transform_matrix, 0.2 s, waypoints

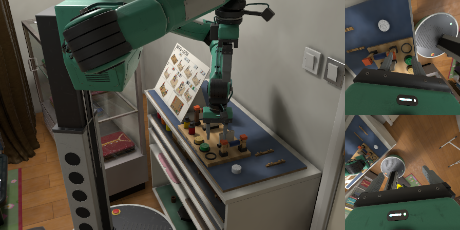R 467 -306 558, 0 0 -100, 0 -100 0, 110. L 444 25 137, -1 0 -100, -100 -9 1, 53. Base. Camera 460 -1191 911, -13 86 -49, 99 14 -2
right matrix: 1.000 0.000 -0.002 0.467 0.000 -1.000 0.000 -0.306 -0.002 0.000 -1.000 0.558; gripper: 0.110
left matrix: 0.088 -0.996 -0.008 0.444 -0.996 -0.088 0.002 0.025 -0.002 0.008 -1.000 0.137; gripper: 0.053
base: 0.000 0.000 0.000

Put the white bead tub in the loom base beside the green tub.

right matrix: 1.000 0.000 -0.001 0.467 0.000 -1.000 -0.001 -0.306 -0.001 0.001 -1.000 0.559
left matrix: 0.054 -0.999 -0.007 0.483 -0.999 -0.054 -0.006 -0.002 0.005 0.007 -1.000 0.123
